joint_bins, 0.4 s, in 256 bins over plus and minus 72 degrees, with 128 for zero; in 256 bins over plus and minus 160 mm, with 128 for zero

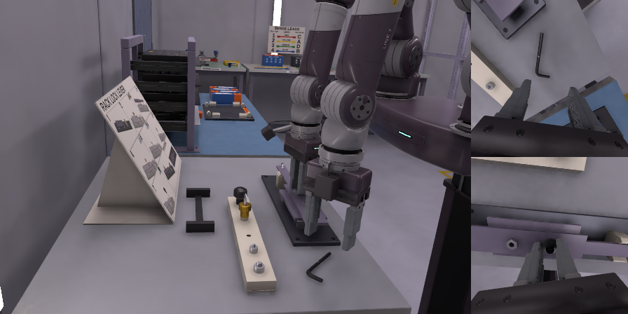R joints -32 27 36 103 -1 14 -163, 339 -16 68, -1 -1 -100, 27 -96 1, 24. L joints 12 27 26 116 1 11 30, 362 254 92, 0 0 -100, -69 73 0, 60. Torso joints 801. Base. Camera 603 834 419, -12 -94 -31, -99 11 5

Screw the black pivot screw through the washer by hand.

128 128 128 128 129 127 126 0 128 128 128 128 128 128 128 162 128 128 128 128
